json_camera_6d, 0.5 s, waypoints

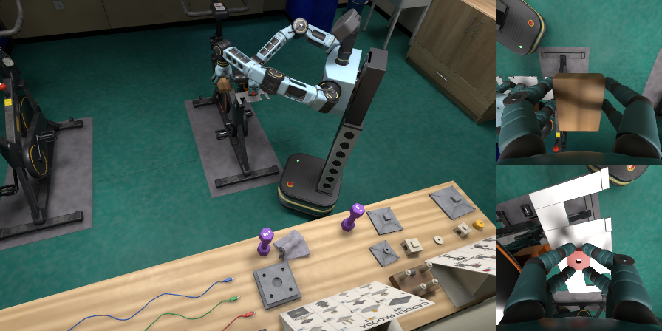R 25 -443 1797, -8 53 85, 8 85 -52, 8, tips 19 -13 130, 19 11 130, -19 11 129, -19 -13 130. L -131 -427 1582, -4 62 78, -95 22 -22, 64, tips 19 40 131, 19 -40 131, -19 -40 131, -19 40 131. Base. Camera 1206, 4 -62 -78
{"right": {"position": [0.025, -0.443, 1.797], "rotation": [0.993, -0.025, 0.114, 0.082, 0.849, -0.522], "gripper": 0.008, "thumb": [0.019, -0.013, 0.130], "index": [0.019, 0.011, 0.130], "middle": [-0.019, 0.011, 0.129], "ring": [-0.019, -0.013, 0.130]}, "left": {"position": [-0.131, -0.427, 1.582], "rotation": [0.308, 0.754, -0.581, -0.950, 0.216, -0.224], "gripper": 0.064, "thumb": [0.019, 0.040, 0.131], "index": [0.019, -0.040, 0.131], "middle": [-0.019, -0.040, 0.131], "ring": [-0.019, 0.040, 0.131]}, "base": [0.000, 0.000, 0.000]}

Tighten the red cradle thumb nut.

{"right": {"position": [0.025, -0.444, 1.797], "rotation": [0.886, 0.428, -0.179, -0.457, 0.735, -0.501], "gripper": 0.000, "thumb": [0.018, -0.006, 0.127], "index": [0.019, -0.003, 0.123], "middle": [-0.019, -0.001, 0.124], "ring": [-0.019, 0.002, 0.124]}, "left": {"position": [-0.131, -0.427, 1.581], "rotation": [0.308, 0.754, -0.580, -0.950, 0.216, -0.224], "gripper": 0.049, "thumb": [0.019, 0.021, 0.129], "index": [0.016, -0.010, 0.125], "middle": [-0.022, -0.011, 0.125], "ring": [-0.022, 0.011, 0.125]}, "base": [0.000, 0.000, -0.001]}
